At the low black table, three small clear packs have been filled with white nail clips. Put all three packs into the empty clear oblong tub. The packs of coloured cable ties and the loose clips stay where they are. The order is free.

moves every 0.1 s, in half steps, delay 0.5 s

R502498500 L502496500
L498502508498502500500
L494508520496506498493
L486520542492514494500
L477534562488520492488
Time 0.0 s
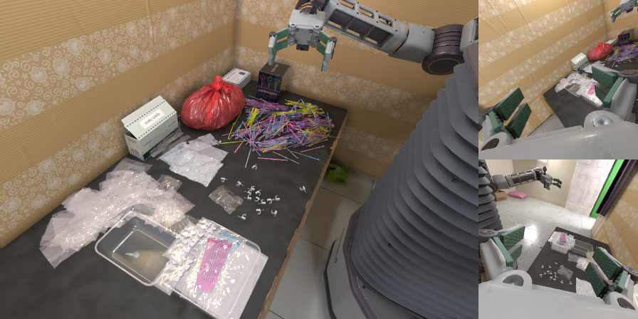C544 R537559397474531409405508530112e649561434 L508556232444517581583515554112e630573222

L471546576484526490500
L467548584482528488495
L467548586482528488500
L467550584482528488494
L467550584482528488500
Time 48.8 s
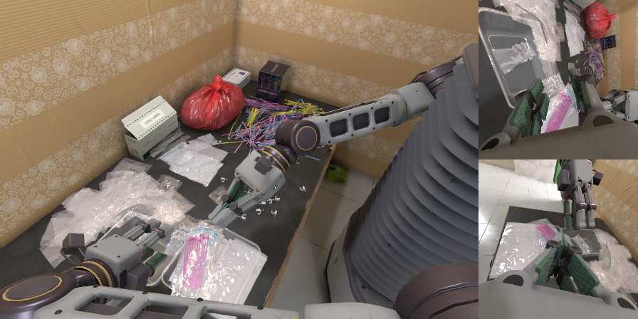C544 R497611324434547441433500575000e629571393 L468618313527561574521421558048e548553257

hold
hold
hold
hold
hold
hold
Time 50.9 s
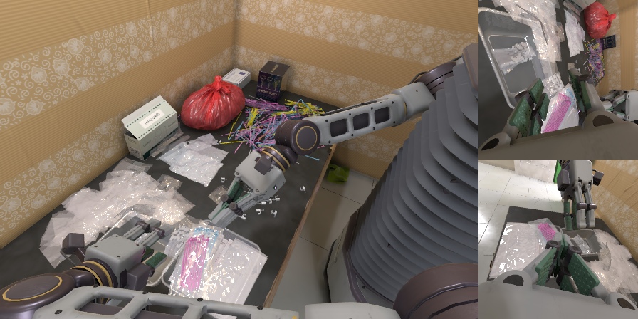C544 R497611324434547441433500575000e629571393 L468618313527561574521421558048e548553257

hold
hold
hold
hold
hold
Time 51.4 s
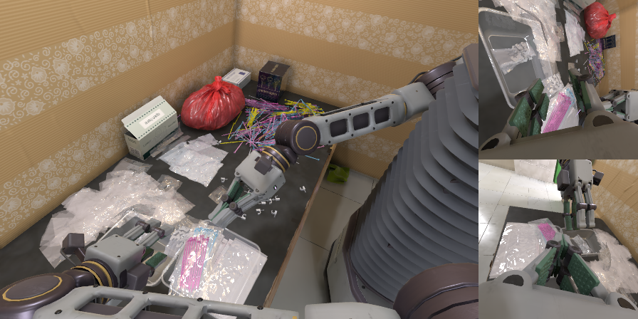C544 R497611324434547441433500575000e629571393 L468618313527561574521421558048e548553257

hold
hold
hold
hold
hold
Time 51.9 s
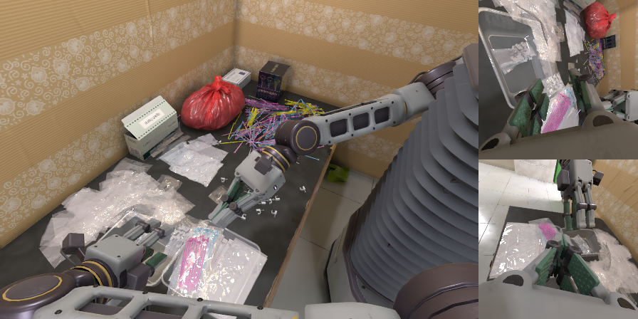C544 R497611324434547441433500575000e629571393 L468618313527561574521421558048e548553257

hold
hold
hold
hold
hold
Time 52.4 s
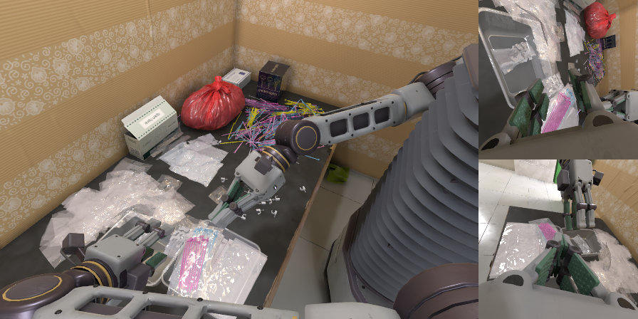C544 R497611324434547441433500575000e629571393 L468618313527561574521421558048e548553257

hold
hold
hold
hold
hold
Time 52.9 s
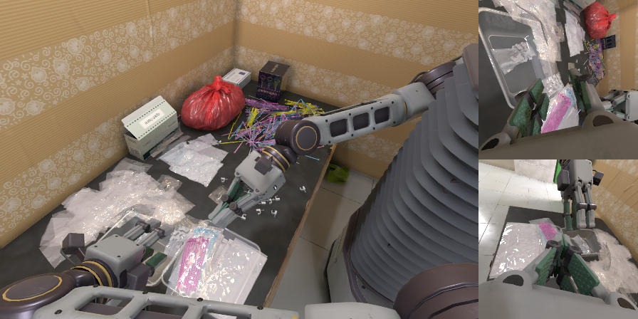C544 R497611324434547441433500575000e629571393 L468618313527561574521421558048e548553257

hold
hold
hold
hold
hold
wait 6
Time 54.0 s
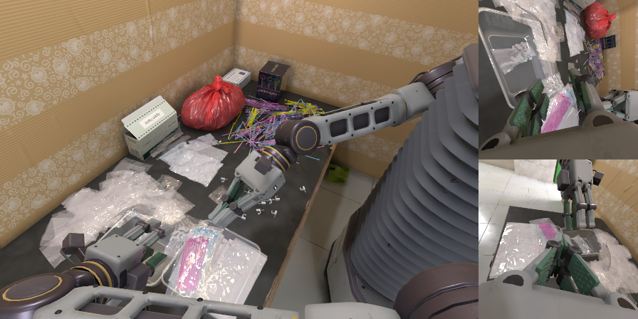C544 R497611324434547441433500575000e629571393 L468618313527561574521421558048e548553257

hold
hold
hold
hold
hold
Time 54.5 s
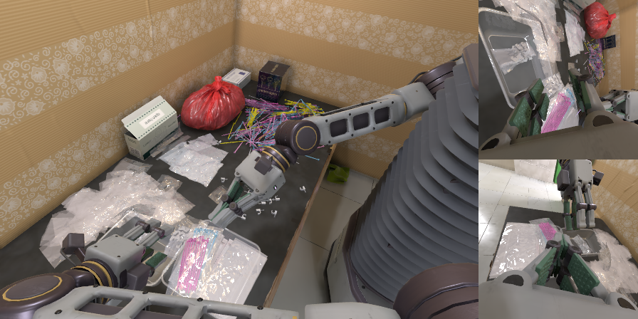C544 R497611324434547441433500575000e629571393 L468618313527561574521421558048e548553257

hold
hold
hold
hold
hold
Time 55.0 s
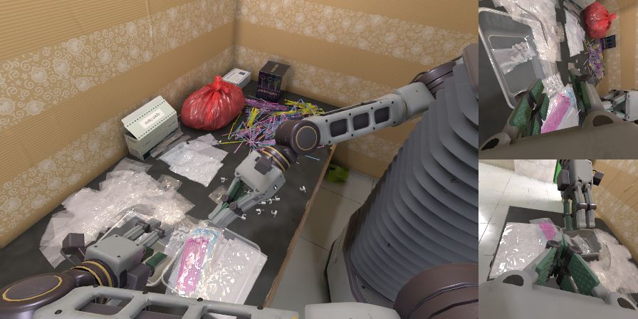C544 R497611324434547441433500575000e629571393 L468618313527561574521421558048e548553257

hold
hold
hold
hold
hold
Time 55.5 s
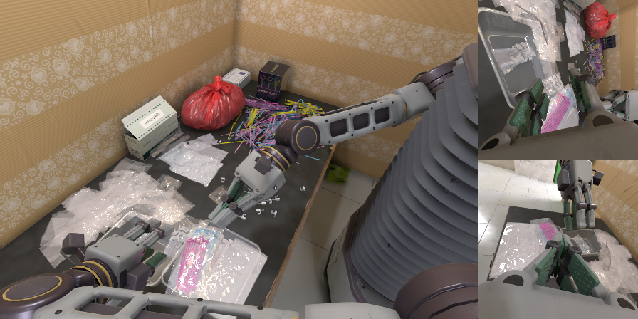C544 R497611324434547441433500575000e629571393 L468618313527561574521421558048e548553257

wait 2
R496498498500498500500 L500502502496500504503
R490500494502496498500 L496510506494500510508
R480504488502492498500 L490522510490500516500
R474506484502490498500e450466481 L488532512486498520500
R472508484502490498500e448462475 L490536512486498518500
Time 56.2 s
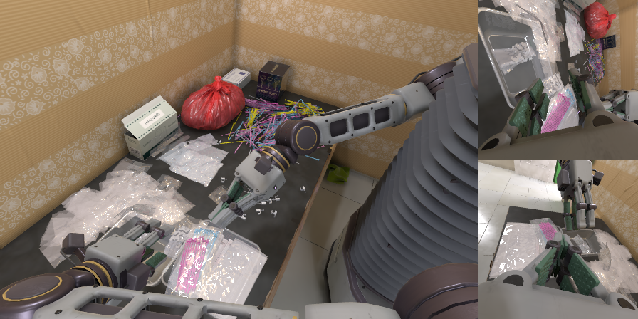C544 R497611324434547441433500575000e629571393 L468618313527561574521421558048e548553257

R474508486504490498500 L494536508488500514500
R484510490 L500532508492500510500
R494510494 L504526508496498504500
R500512498500500500500 L510518510500496498500
R500510496 L512508512506496494497
